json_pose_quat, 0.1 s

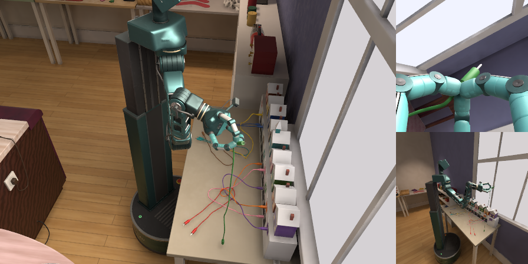R 603 -260 644, 96 -30 -1, -25 -83 51, 0, tips 0 -10 137, 5 3 135, -9 5 137. Base. Camera 939 -867 1309, -47 57 -67, 77 64 2
{"arm": {"position": [0.603, -0.260, 0.644], "rotation": [0.284, 0.707, 0.082, 0.643], "gripper": 0.000, "thumb": [0.000, -0.010, 0.137], "index": [0.005, 0.003, 0.135], "middle": [-0.009, 0.005, 0.137]}, "base": [0.000, 0.000, 0.000]}

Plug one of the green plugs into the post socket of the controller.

{"arm": {"position": [0.587, -0.248, 0.617], "rotation": [0.273, 0.710, 0.091, 0.643], "thumb": [0.000, -0.002, 0.131], "index": [-0.002, -0.001, 0.129], "middle": [0.001, -0.001, 0.129]}}
